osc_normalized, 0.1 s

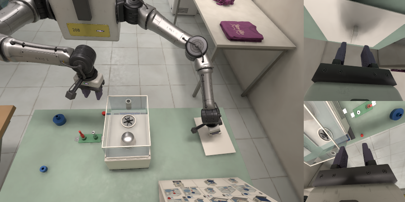R 472 67 335, 7 -1 -100, -24 -97 0, 42. L 527 676 95, -4 47 -88, -100 -6 1, 42. Base. Camera 894 244 877, -58 10 -81, 6 99 8

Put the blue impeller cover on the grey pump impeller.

[-0.049, -0.135, -0.048, -0.004, -0.017, 0.028, 0.11, 0.000, 0.000, 0.000, 0.000, 0.000, 0.000, 0.11, 0.000, 0.000, 0.000]
